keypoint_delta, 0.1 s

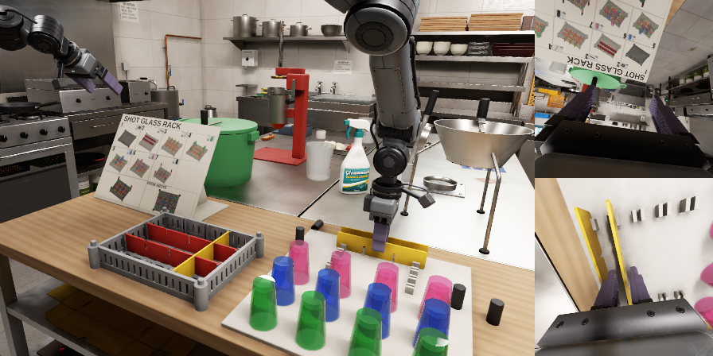R 278 408 779, 0 100 0, -46 0 -89, 24. L -475 91 1095, 30 64 71, -92 0 38, 94. Base. Camera 1307, 1 31 95, 100 -3 0

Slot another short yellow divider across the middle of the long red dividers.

R500504500500500499500500499 L500500500 B500500500
